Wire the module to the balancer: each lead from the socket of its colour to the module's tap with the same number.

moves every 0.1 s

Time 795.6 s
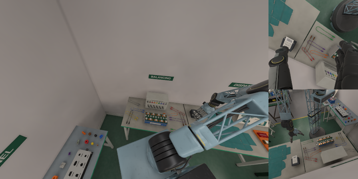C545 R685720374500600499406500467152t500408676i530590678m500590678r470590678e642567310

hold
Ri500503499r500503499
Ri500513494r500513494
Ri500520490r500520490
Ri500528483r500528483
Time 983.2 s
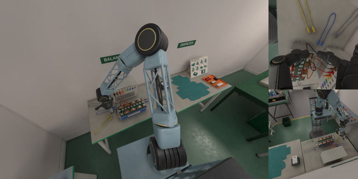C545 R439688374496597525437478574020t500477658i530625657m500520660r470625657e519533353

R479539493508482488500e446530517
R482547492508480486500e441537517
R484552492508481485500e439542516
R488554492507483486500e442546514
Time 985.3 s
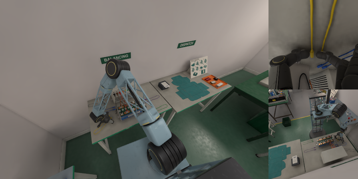C545 R431736372516591538417491555017t500477658i530625657m500518658r470625657e476575369

Rm500503503
Rm500504504
hold
Rt500503500m500500503
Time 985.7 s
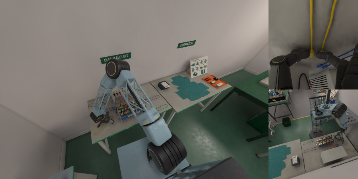C545 R431736372515591538417491555017t500478658i530625657m500517658r470625657e476575369

Rt500506500m500498503
Rm500498502
Rt500505500m500498502
Rt500499500m500498503
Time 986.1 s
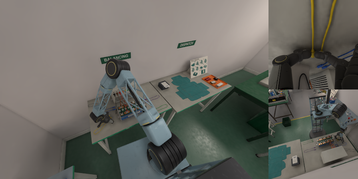C545 R431736372515591538417491555006t500483658i530625657m500513658r470625657e476575369

hold
Rt500503498i500499500m500498500r500499501
Rt500511494i500496503m500488493r500494505
Rt500517490i500493506m500480486r500493506
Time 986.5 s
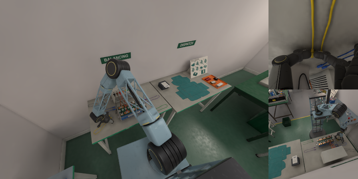C545 R431736372515591538417491555005t500483658i530622659m500511658r470622660e476575369

Rt500519488i500492506m500476483r500492506
Rt500520487i500492506m500475483r500492506
Ri500492506r500492506
Ri500492505r500492505
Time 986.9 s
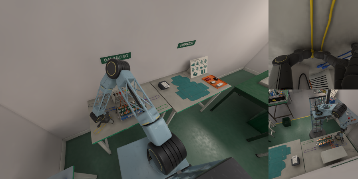C545 R431736372515591538417491555005t500483659i530617663m500511658r470612667e476575369

Ri500492505r500492505
Ri500492505m500474483r500492505
Ri500492505r500492505
R501500500r500492505
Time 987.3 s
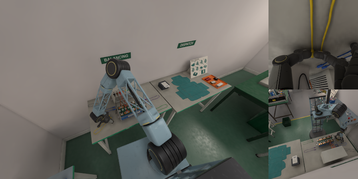C545 R431736372515591538417491555004t500483659i530615664m500511658r470603673e476574369

R501495500i500492505r500493504
R502484501
R503470503499499500500t500520486i500492505r500498501
R503454506499497503500i500493504e529461492
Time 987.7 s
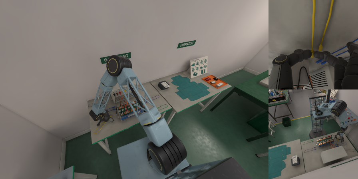C545 R432728372515591538416491554004t500484659i530607669m500511659r470597676e479569368

R503440508498496504500i500494504r500499500e541450488
R505432511498495505500i500494503e550443483
R505429512497495506500i500495503r500499500e554443478
R506429513498495506500i500494503r500498500e555446474
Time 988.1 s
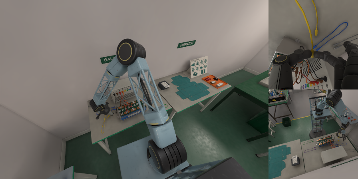C545 R434701376505593536414486548004t500484659i530600673m500511659r470596676e497547361

R506430513498494506500e555451471
R505432513498494506500i500496502e554456469
R505436512497495506500e550463470
R505440511498496506500e546469471
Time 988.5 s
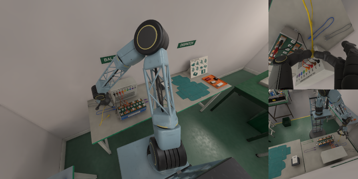C545 R436674381495594533411480542004t500484659i530595676m500511659r470594676e518529349

R504443511498496506500
R504445510498495505500
R504446511498495505500e530477464
R504447510499496505500e520475455
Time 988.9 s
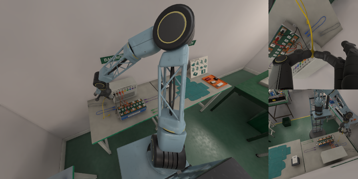C545 R437652384486594531410475536004t500484659i530595676m500511659r470594676e533519336

R504445511499496505500e513474447
R505444511499496505500e509476446
R505443512500496506500e506479446
R505442511500496506500e502483447
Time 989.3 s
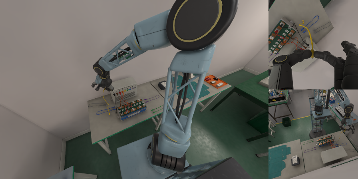C545 R439630388477593529411468532004t500484659i530595676m500511659r470594676e537509314

R505442511499495506500e496486448
R506441511499495505500e493489452
R506440512499495506500e493492459
R508439513499495506500
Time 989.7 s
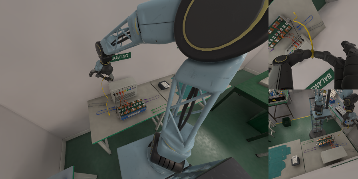C545 R441606392468591526411461526004t500484659i530595676m500511659r470594676e536505295

R515442517499494507500
R524447521500494507500
R538460528500494508500
R551475533500494508500
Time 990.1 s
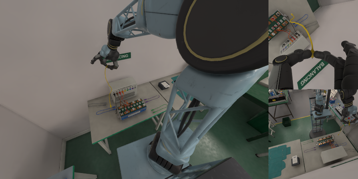C545 R452586401457587523414452518004t500484659i530595676m500511659r470594676e534503285

R563490539500494508500
R570500542500494508500
R573504542500494508500
R573505543500494508500e539507538
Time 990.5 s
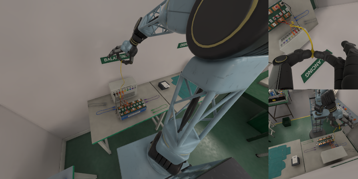C545 R479585417445581519419443511004t500484659i530595676m500511659r470594676e541504293

R573505542500494508500e546511541
R572505542501495508500e550515542
R566505538501495507500
R557504533501496506500e547519534
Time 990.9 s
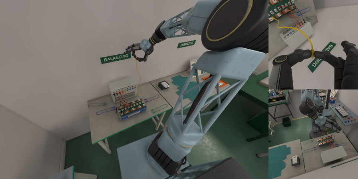C545 R506587433435575515425434504004t500484659i530595676m500511659r470594676e560510309

R551503529501496506500
R554503531501497506500
R560504535502496507500
R559510538502496508500
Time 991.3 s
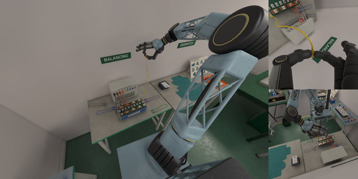C545 R529588446428568512431428498004t500484659i530595676m500511659r470594676e578519322

R555518538502496508500t500520485m500475483
R545527536501496508500
R533537534502496508500
R525546532502496508500
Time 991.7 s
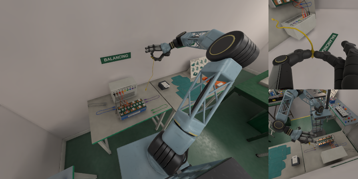C545 R545600460420559509440420493004t500484659i530595676m500511659r470594676e595536338

R518555530502497507500
R513560530502497507500
R506564527503497507500
R502566522503497507500
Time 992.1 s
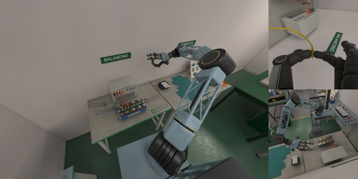C545 R550624471414550506449415487004t500484659i530595676m500511659r470594676e605558354

R492563509502498506500
R480558496501499505500
R466552479
R457547465501500501500
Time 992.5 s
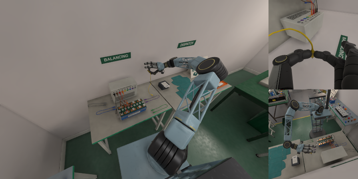C545 R541647468411545505455412485004t500484659i530595676m500511659r470594676e610571360

R451543456
R449542453
R448542453
R448542453e502501499
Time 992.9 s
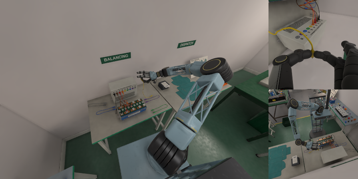C545 R520664450410544505456412484004t500484659i530595676m500511659r470594676e614570356

R448542453
R448543453
R449543453
R449542454
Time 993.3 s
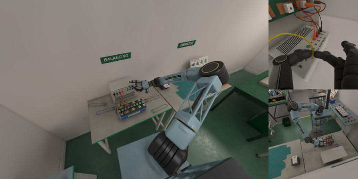C545 R499682432410544505456412484004t500484659i530595676m500511659r470594676e616576358

R452538461
R457532471e497528517
R467523485e492521517
R475516495e489515516
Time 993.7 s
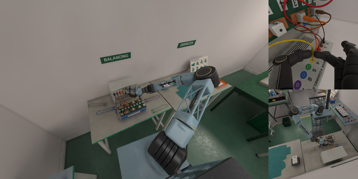C545 R483693422410544505456412484004t500484659i530595676m500511659r470594676e616588364

R485508504500500499500e492509511
R492503507
R496500506
hold
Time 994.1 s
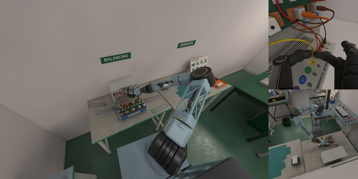C545 R480695424411545505455412484004t500484659i530595676m500511659r470594676e613591368

hold
hold
R498499505
R496499510499499500500
R493500516
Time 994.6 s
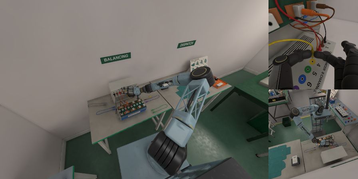C545 R479695426411545505455412484004t500484659i530595676m500511659r470594676e611591369

R492500518
R493499516500499500500
R494499512
R496500509
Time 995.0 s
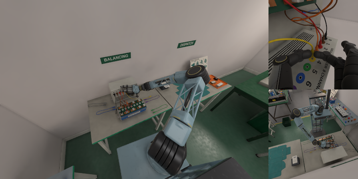C545 R476695432411545503455412484004t500484659i530595676m500511659r470594676e606591373

R497500506
Rt500520484m500475484
R499500502
hold
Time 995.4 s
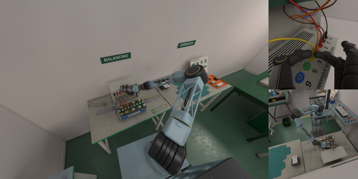C545 R476695434411545503455412484004t500484659i530595676m500511659r470594676e605591374

hold
hold
R499500502
R497500505
R496501507
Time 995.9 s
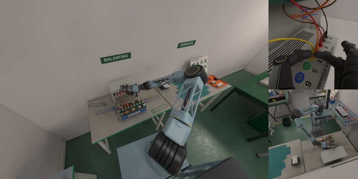C545 R475695435411545503455412484004t500484659i530595676m500511659r470594676e605591374

R496501508
R496500508
R496500507t500519486m500473481
R496500505
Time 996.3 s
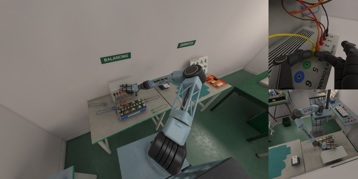C545 R474695437411545503455412484004t500485658i530595676m500512660r470594676e603592376

hold
hold
hold
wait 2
R500500500
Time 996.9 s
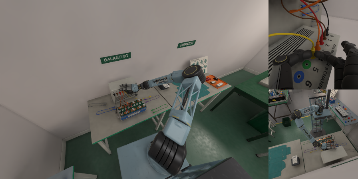C545 R474695438411545503455412484004t500485658i530595676m500512660r470594676e603592376

hold
Rt500518487m500472479
hold
Rt500514491m500478486
Rt500505497m500492496
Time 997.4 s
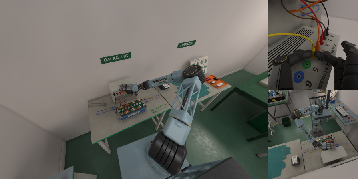C545 R474695438411545503455412484004t500485658i530595676m500512661r470594676e603592376

Rt500499500m500500501
Rm500501500
Rt500499500
Rt500499500m500502500
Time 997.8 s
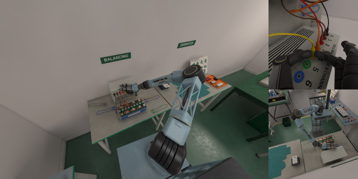C545 R474695438411545503455412484006t500484658i530595676m500513660r470594676e603592376

Rt500496500i500502499m500504500r500502499
Rt500494500i500511495m500507500r500511495
Ri500520489m500505500r500516491
Rt500498500i500520488m500502500r500521488
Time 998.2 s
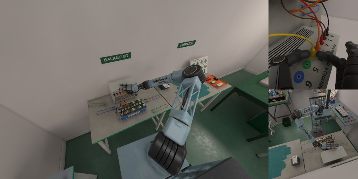C545 R474695438411545503455412484017t500479658i530609669m500519661r470606670e603592376

Ri500516489r500519488
Rt500501500i500511491r500513490
Ri500507494r500507494
Ri500504496r500505496
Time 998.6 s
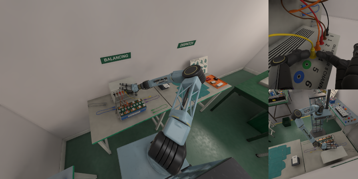C545 R474695438411545503455412484016t500479658i530623659m500518661r470620661e603592376

Rr500503497
R498500497i500502499r500503497
R497501495500501500500
R497501493
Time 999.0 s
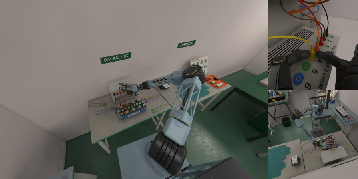C545 R473696436411545504455412484016t500479658i530625656m500518661r470624658e603592376

R498501493501502500500
hold
Rt500501500
hold
R500500499
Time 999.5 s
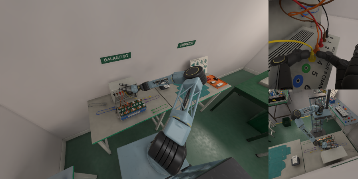C545 R473696435411545505455412484016t500479658i530625657m500518661r470624657e605593375

hold
hold
Rm500498499
Rt500500501m500494499
Rt500499500
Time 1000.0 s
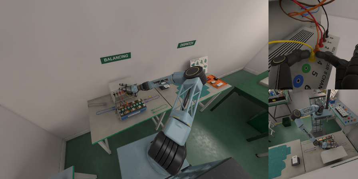C545 R473696435411545505455412484013t500479658i530625657m500515660r470624657e605593375

Rt500500499m500495500
Rt500500499m500495500
hold
Rt500504499i500499501m500496498
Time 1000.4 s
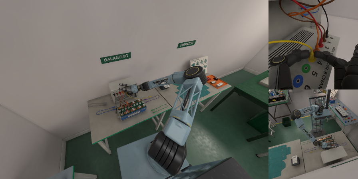C545 R473696435411545505455412484009t500478658i530625657m500511660r470624657e605593375

Rt500511495i500496504m500486491r500495505
Rt500518490i500493506m500477483r500493506
Rt500518489i500491507m500474481r500493506
Rt500519490i500490507m500473481r500492506
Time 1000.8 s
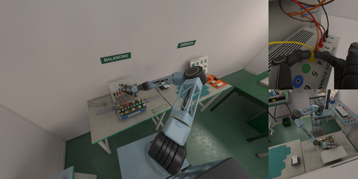C545 R473696435411545505455412484005t500482656i530614666m500510659r470618663e605593375

Rt500518490i500493505r500492506
Rr500492506
Ri500501499r500492505
Rr500492505
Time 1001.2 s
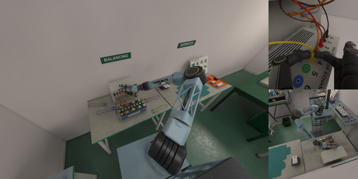C545 R473696435411545505455412484005t500482657i530605672m500510659r470608670e605593375

hold
Ri500504498r500494503
R499500502
R498500504r500496502
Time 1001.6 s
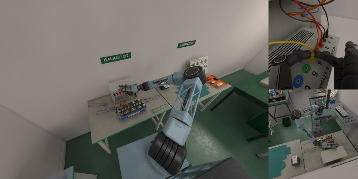C545 R473696435411545505455412484005t500482657i530607671m500510659r470601674e605594375

R496500506r500495502
R495500508i500499500
R493500512
R492500515i500498501r500497501
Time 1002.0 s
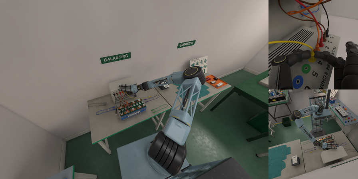C545 R471696437411544505455412484005t500482656i530606671m500510658r470596676e604594377

R492500515i500495503
hold
hold
R495499509t500513494m500479488
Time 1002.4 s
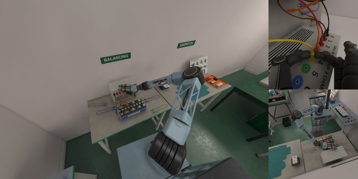C545 R471696438411544506455412484005t500482656i530602674m500510657r470594676e603595377

R496499508t500505498i500501499m500492497
R497500506t500500499i500502499m500499500
R497500505t500500499m500500501
R498500501t500500499m500500499
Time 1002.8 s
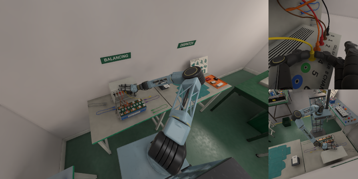C545 R471696438411544506455412484008t500480656i530604673m500511659r470594676e604595376

R501499498m500500499
R504498497t500498500m500502499
R509495497t500497500m500503499
R518490497499500500500
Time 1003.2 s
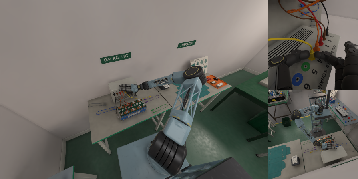C545 R474695437411545505455412484013t500477656i530603673m500513657r470594676e605593375

R526485497498500500500
R533484494496502499500t500499501i500509494m500504502r500513494e510473482
R537484489493503499500t500500501i500512492m500505502r500517491e512470478
R542488485489506498500t500501502i500512491r500517490e511468476
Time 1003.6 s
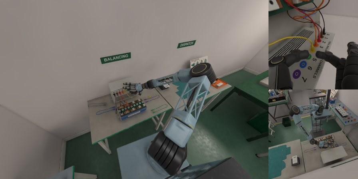C545 R487689433411546505454412492018t500476657i530612667m500518659r470607670e609584368

R546494485486507497500t500502501i500511491m500503501r500516489e507466476
R548498486485509495500i500510492r500514490e499462478
R549502489484511492500i500508493m500501501r500511492e492460481
R549504493483512489500
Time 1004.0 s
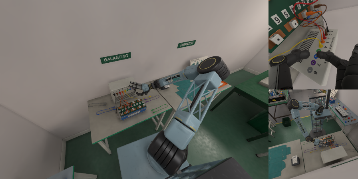C545 R507688428416554507448417518019t500478657i530623658m500520660r470623658e610570359

R549508497483513486500i500501499r500502498
R546510501485515483500i500505496r500502498
R542512503486516480500i500505496
R538512507488516479500r500503497
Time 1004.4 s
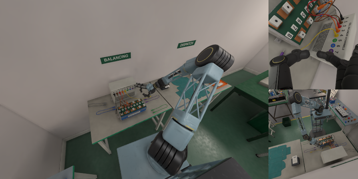C545 R525693429433573510438437546019t500478657i530625657m500520660r470622659e598553355

R534514510490516478500
R530514512493516478500
R527514513495516478500e446480508
R522514514497515479500e451487509
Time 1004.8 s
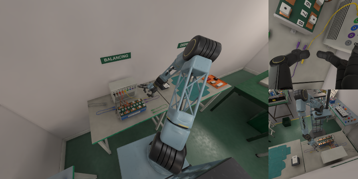C545 R538699433458590514436460565019t500478657i530623658m500520660r470622659e579543358

R519514514498514480500e451491510
R515513514500512481500e450494512
R512511513501511483500e449497512
R510510512501510484500e447500512
